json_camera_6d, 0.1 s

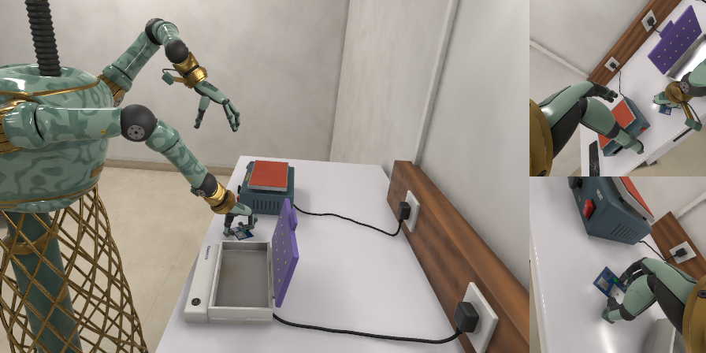R -66 156 940, -3 91 41, 87 -18 45, 20, tips 14 17 91, 14 61 91, 5 37 62. L -126 -129 897, -5 91 40, -100 -8 6, 81, tips 13 10 103, 18 -89 104, 3 -89 105. Camera 523, 4 -91 -40
{"right": {"position": [-0.066, 0.156, 0.940], "rotation": [-0.488, -0.371, 0.790, 0.873, -0.180, 0.454], "gripper": 0.020, "thumb": [0.014, 0.017, 0.091], "index": [0.014, 0.061, 0.091], "middle": [0.005, 0.037, 0.062]}, "left": {"position": [-0.126, -0.129, 0.897], "rotation": [-0.084, 0.397, -0.914, -0.995, -0.076, 0.058], "gripper": 0.081, "thumb": [0.013, 0.010, 0.103], "index": [0.018, -0.089, 0.104], "middle": [0.003, -0.089, 0.105]}}

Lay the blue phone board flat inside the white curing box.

{"right": {"position": [-0.066, 0.159, 0.941], "rotation": [-0.488, -0.370, 0.791, 0.873, -0.181, 0.453], "gripper": 0.020, "thumb": [0.014, 0.017, 0.091], "index": [0.013, 0.061, 0.091], "middle": [0.005, 0.036, 0.062]}, "left": {"position": [-0.126, -0.130, 0.897], "rotation": [-0.083, 0.398, -0.914, -0.996, -0.075, 0.058], "gripper": 0.081, "thumb": [0.013, 0.010, 0.103], "index": [0.018, -0.089, 0.104], "middle": [0.003, -0.089, 0.105]}}
